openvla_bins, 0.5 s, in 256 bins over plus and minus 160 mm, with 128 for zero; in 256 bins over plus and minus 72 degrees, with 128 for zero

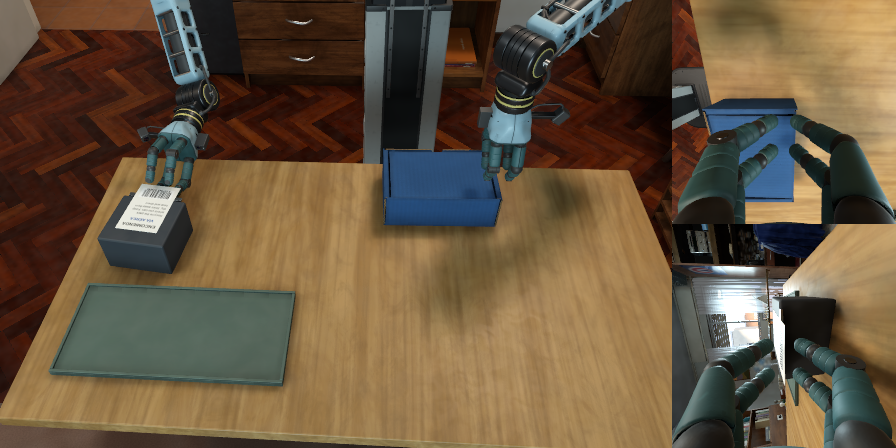R -319 -75 1082, -16 83 -53, 5 55 84, 20, tips 18 -18 131, 19 18 131, -19 18 131, -19 -18 131. L 281 -96 1013, 3 69 73, -6 73 -69, 12, tips 18 14 131, 19 -14 131, -19 -14 131, -19 14 131. Base. Camera 802, -2 -69 -73

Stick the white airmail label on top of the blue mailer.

128 128 128 127 128 128 19 128 133 128 128 123 128 128 123 128 128 132 128 128 128 128 128 128 128 27 128 128 128 128 128 128 128 128 128 128 128 128 128 128 128
